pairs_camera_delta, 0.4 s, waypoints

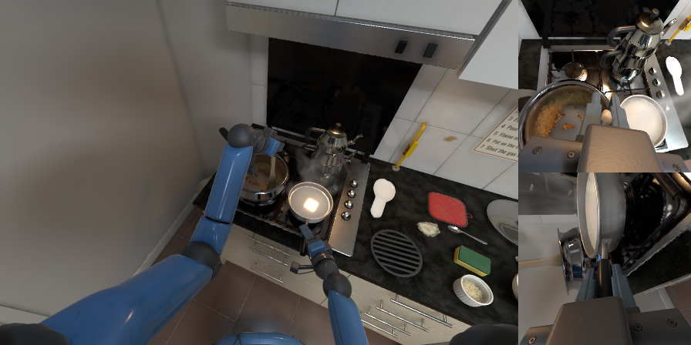R 162 209 816, -22 -46 86, 27 81 51, 23. L 63 -92 789, 48 -2 88, 77 49 -41, 14. Base. Head 0 50. Camera 911, 0 -64 -77

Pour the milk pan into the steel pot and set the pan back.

R: position x=+0 y=+0 z=-1 rotation rx=+0.1 ry=+0.1 rz=+0.1 grip=-22 | L: position x=+8 y=-41 z=+34 rotation rx=+0.0 ry=+0.1 rz=-0.1 grip=-13 | base forward=+0 left=+0 turn_left=+0.0 | head pan=+0.2 tilt=-0.1
